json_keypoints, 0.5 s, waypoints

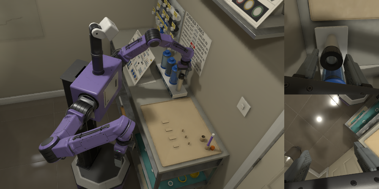R 380 -409 401, 0 0 -100, 0 100 0, 94. L 482 488 195, 0 0 -100, -92 -40 0, 56. Base. Camera 585 -923 1366, -19 67 -72, 94 34 7
{"right": {"points": [379.9, -408.8, 521.0, 379.9, -465.8, 401.0, 379.9, -351.8, 400.9]}, "left": {"points": [481.4, 487.9, 314.8, 447.1, 473.1, 194.7, 516.5, 503.4, 195.0]}, "base": [0.0, 0.0, 0.000]}

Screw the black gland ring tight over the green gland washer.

{"right": {"points": [379.9, -409.5, 521.4, 379.9, -466.4, 401.4, 379.9, -352.4, 401.4]}, "left": {"points": [481.8, 487.5, 314.4, 485.0, 450.1, 194.3, 478.5, 525.5, 194.5]}}
